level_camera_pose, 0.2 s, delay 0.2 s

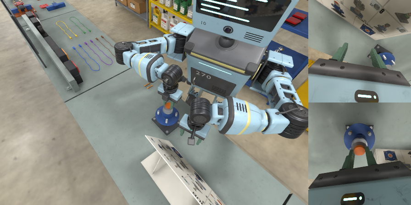R 76 703 518, 0 100 -1, 80 0 -60, 32. L 161 687 324, 1 100 -1, -84 1 55, 68. Base. Camera 882, 0 80 60, 100 0 0
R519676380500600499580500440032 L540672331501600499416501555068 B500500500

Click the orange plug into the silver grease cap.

R517674378500600499580500440000
